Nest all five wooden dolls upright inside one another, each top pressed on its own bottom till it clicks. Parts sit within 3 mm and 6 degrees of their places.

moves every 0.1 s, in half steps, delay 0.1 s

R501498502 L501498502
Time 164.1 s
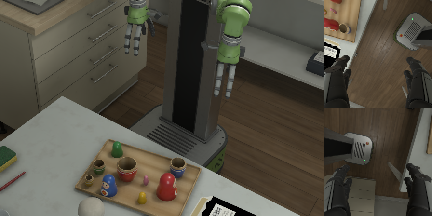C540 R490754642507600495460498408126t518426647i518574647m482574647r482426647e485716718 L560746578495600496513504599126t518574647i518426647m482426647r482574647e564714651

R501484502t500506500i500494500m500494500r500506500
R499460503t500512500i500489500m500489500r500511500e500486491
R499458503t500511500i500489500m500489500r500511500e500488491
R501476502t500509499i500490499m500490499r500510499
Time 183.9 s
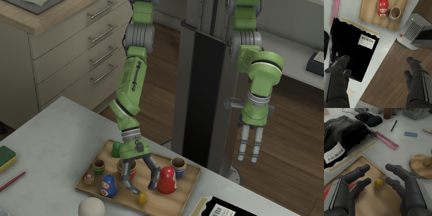C540 R498793500526569433407501464034t518475647i518525647m482525647r482475647e491734617 L570746507495600497513504599126t518574647i518426647m482426647r482574647e573714580

R499532503t500504500i500496500m500497500r500503500
R499524503t500509500i500494500m500491500r500509500
R499512503t500506500i500494500m500495500r500507500
Rt500506500i500494500m500494500r500505500
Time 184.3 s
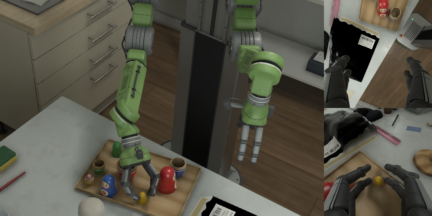C540 R497800499526569433407501464024t518481647i518521647m482520647r482480647e490734615 L570746507495600497513504599126t518574647i518426647m482426647r482574647e573714580

Rt500504500i500494500m500495500r500504500
Rt500504498i500495498m500494498r500505498
R499500503t500505497i500492496m500490496r500510496
Rt500501500i500499500m500497499r500504499
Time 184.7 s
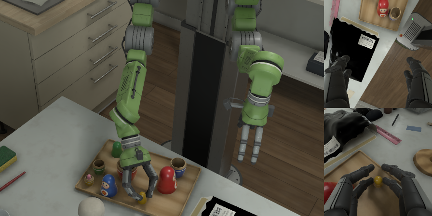C540 R497800500526569432407500464014t518485646i518515647m482517647r482482647e490734615 L570746507495600497513504599126t518574647i518426647m482426647r482574647e573714580

Rt500499502m500497500r500504500
Rm500496500
Rr500505500
R501496502m500494499r500506499
R499480503
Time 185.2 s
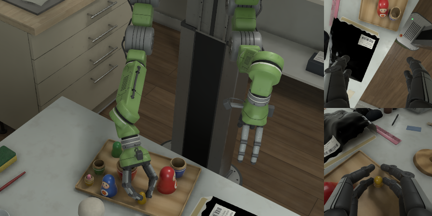C540 R497800500526569433407500464012t518486647i518514646m482517648r482483648e490734615 L570746507495600497513504599126t518574647i518426647m482426647r482574647e573714580

R496456504498502501500m500493498r500506498
R483428506498506501500r500507498
R469414513500510500500m500492497r500508497
R445418519500516500500
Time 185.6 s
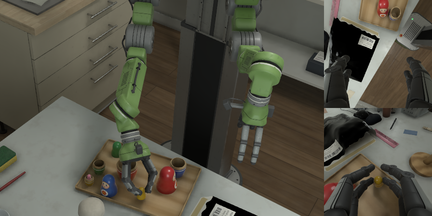C540 R495790500524569432406500467012t518486647i518514646m482517648r482483648e490733620 L570747507495600497513504599126t518574647i518426647m482426647r482574647e573714580

R424436527500524500500m500492497
R407462533500528500500m500491497r500509496
R399482535500530500500
R398498533500530500500r500510496
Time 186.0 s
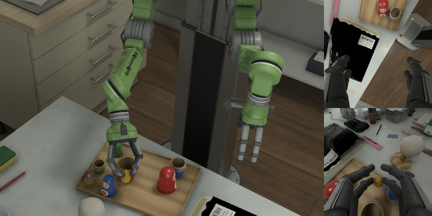C540 R479779506513569429402500483012t518486647i518514646m482517647r482483647e489733626 L570746507495600497513504599126t518574647i518426647m482426647r482574647e573714580

R406506531500530500500m500490496
R426514526500524500500r500511496
R449518519498516501500
R474516511498508501500m500489496r500512496
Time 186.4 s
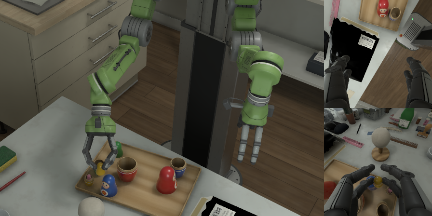C540 R462780511501569428400501500012t518486647i518514646m482516647r482483647e487734629 L570746507495600497513504599126t518574647i518426647m482426647r482574647e573714580

R491508504
R499502503501502502500
Rm500488496r500513496
Rr500513495
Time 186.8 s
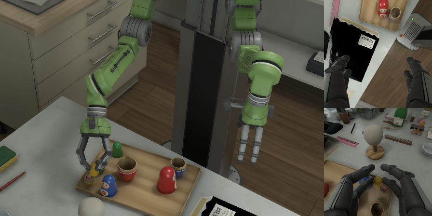C540 R459782512497569428400500504012t518486647i518514646m482516647r482483647e487734630 L570746507495600497513504599126t518574647i518426647m482426647r482574647e573714580

Rr500514495
Rm500487495
hold
Rm500486495r500515494
hold
R499500503
R491500509m500485495r500516494
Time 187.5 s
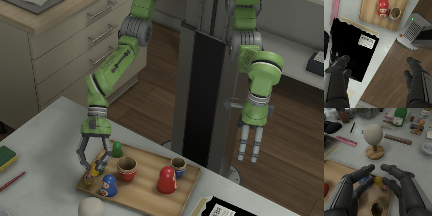C540 R459782512497569428400500504012t518486647i518514646m482516647r482484647e487734630 L570746507495600497513504599126t518574647i518426647m482426647r482574647e573714580

R481502516
R477508521m500484494
R479514517r500517494
R486516512r500517493
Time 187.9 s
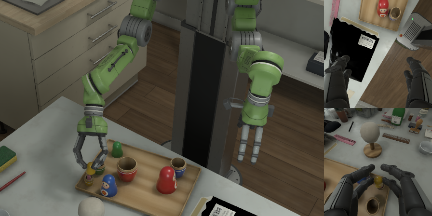C540 R455784514497569428400500504012t518486647i518514646m482516647r482484647e487735631 L570746507495600497513504599126t518574647i518426647m482426647r482574647e573714580

R494518505
R500526504m500483493
R502532504r500518493
R501532502m500482493
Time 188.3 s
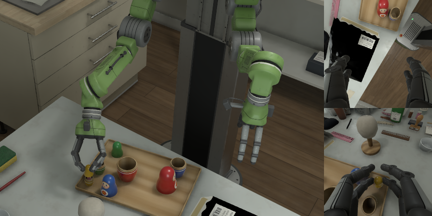C540 R454790515497569428400500504012t518486647i518514646m482516647r482484647e486736631 L570746507495600497513504599126t518574647i518426647m482426647r482574647e573714580

R498526501
R499516503r500519492
hold
R502500504m500481492
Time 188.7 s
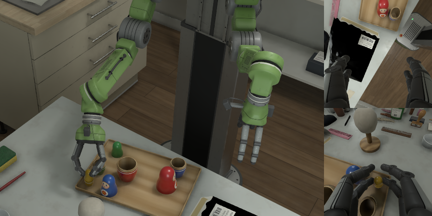C540 R454793515497569427400500504012t518486647i518514646m482516647r482484647e486736630 L570746507495600497513504599126t518574647i518426647m482426647r482574647e573714580

hold
Rr500520492
Rm500480492
R501502502r500520491
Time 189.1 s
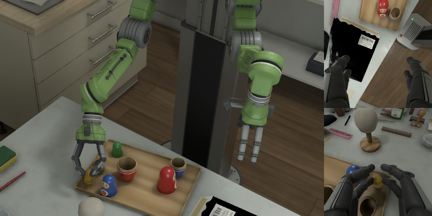C540 R454793515497569428400500504012t518486647i518514646m482516647r482484647e486736631 L570746507495600497513504599126t518574647i518426647m482426647r482574647e573714580

R500502500r500521491
hold
Rm500479491
hold
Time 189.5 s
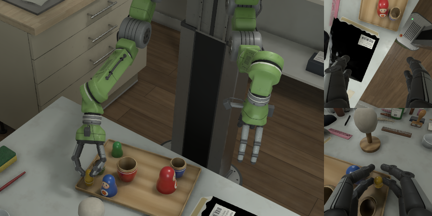C540 R454793515497569428400500504012t518486647i518514646m482516647r482484647e486736630 L570746507495600497513504599126t518574647i518426647m482426647r482574647e573714580

Rr500522491
R501504502m500478491
R501510502
R502514504r500522490
R500518504
R500518504m500477490r500523490
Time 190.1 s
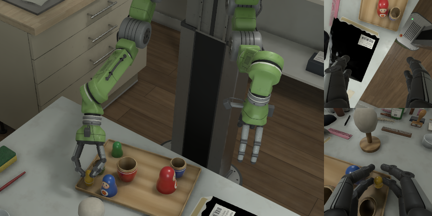C540 R454794515497569427400500504012t518486647i518514646m482516647r482484647e486736630 L570746507495600497513504599126t518574647i518426647m482426647r482574647e573714580

hold
hold
R502502504t500504500i500498500m500487496r500512496
R503484505t500506500i500495500m500496499r500504499
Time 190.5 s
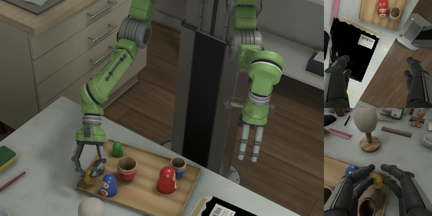C540 R454794515497568427400500504012t518486647i518514646m482516647r482484647e486736630 L570746507495600496513504599126t518574647i518426647m482426647r482574647e573714580

R503458505t500506499m500498499r500502499
R504432507499504498500t500496499i500502500m500497499r500503499e508498516
R511422521499512498500t500494500m500496499r500504499
R520430535500520500500m500495499r500505499
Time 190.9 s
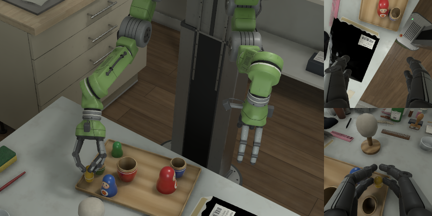C540 R454787516497569428400500505004t518491646i518511647m482517647r482483647e487736632 L570747507495600497513504599126t518574647i518426647m482426647r482574647e573714580

R520454535500520500500
R516480528500516500500m500494499r500506499
R508494516m500494498r500507498
R504498507498504501500m500493498
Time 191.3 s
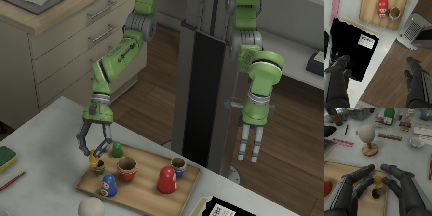C540 R458777523487569429402500518012t518486647i518514647m482517648r482483648e491735640 L570746507495600497513504599126t518574647i518426647m482426647r482574647e573714580

Rr500507498
Rm500492497r500508497
hold
Rr500509497
